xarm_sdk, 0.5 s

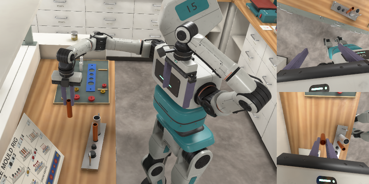R 548 -203 198, 0 0 -100, -86 51 0, 24. L 252 215 455, 0 0 -100, 0 -100 0, 128. Base. Camera 870 970 1169, -41 -69 -60, -88 47 7
right.set_servo_cartesian([548.4, -203.3, 198.2, -179.8, -0.2, -120.4])
right.set_gripper_position(157)
left.set_servo_cartesian([252.2, 215.1, 454.7, 179.9, 0.0, 0.0])
left.set_gripper_position(850)
base.move(0.0, 0.0, 0.0)

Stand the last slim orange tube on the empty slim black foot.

right.set_servo_cartesian([512.6, -88.7, 173.0, -180.1, 0.1, -120.3])
right.set_gripper_position(0)
left.set_servo_cartesian([252.1, 215.5, 454.4, 179.9, 0.0, 0.0])
